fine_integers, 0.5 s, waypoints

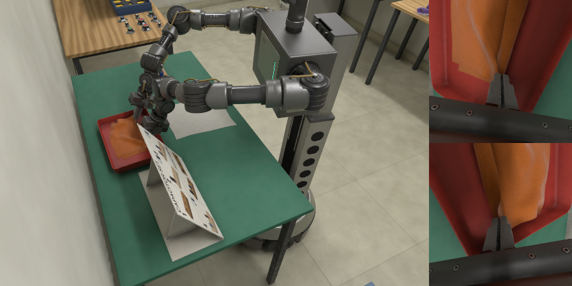R 695 -183 30, 44 12 -89, 86 23 46, 2. L 646 0 30, 45 12 -89, -86 -22 -46, 2. Base. Camera 555 1035 1032, -14 -69 -71, -98 20 0
69543,-18256,2964,17098,22208,5407,234,64597,-22,3003,-21614,16717,-4093,213,0,0,0

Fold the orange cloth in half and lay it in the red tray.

69708,-18160,3112,17066,22195,5387,0,64747,65,3145,-21657,16744,-4024,409,-2,0,1
